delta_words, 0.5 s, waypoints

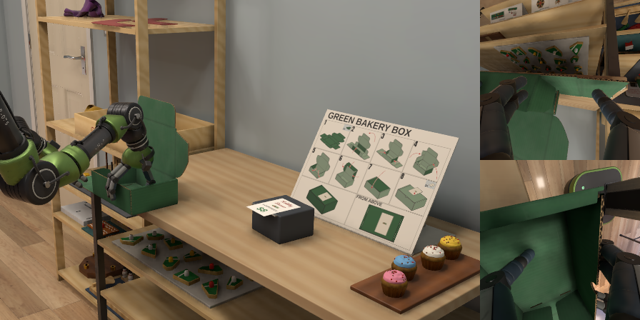R -309 582 1613, -28 96 -8, -80 -27 -54, 79, tips 0 -48 145, 12 48 147, -12 48 147. L -483 575 1749, 71 68 16, -33 13 93, 100, tips 0 59 146, 12 -58 147, -12 -57 147. Base. Camera 614, 0 28 96, 100 -1 0

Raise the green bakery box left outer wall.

R left 1 down 16 near 2 tipnear 2 tipleft 3 open 26t500475497i500500500m500500500 L left 51 down 50 away 27 tipaway 21 ccw 24 tipright 18 open 1t500500500i500500501m500500500 B500500500
